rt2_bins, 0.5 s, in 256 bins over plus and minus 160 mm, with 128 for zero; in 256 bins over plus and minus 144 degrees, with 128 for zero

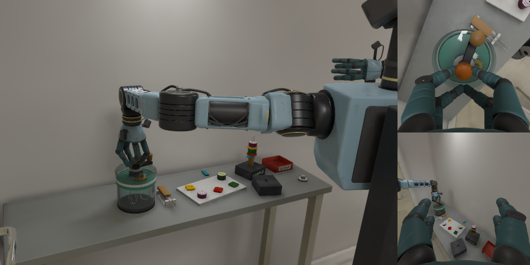R 419 -50 477, 40 91 -7, 92 -40 2, 112, tips 19 -66 131, 19 66 131, -19 66 131, -19 -66 131. L 370 631 163, 2 0 -100, -61 -79 -1, 21, tips 18 19 130, 19 -19 131, -19 -5 126, -19 5 126. Base. Camera -729 581 648, 94 -14 -33, -13 -99 5

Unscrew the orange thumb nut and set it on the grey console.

0 128 128 128 128 128 128 0 128 128 128 128 128 128 128 128 128 128 128 128 126 123 128 128 128 145 240 128 128 128 128 128 127 128 128 128 128 128 128 128 128 128
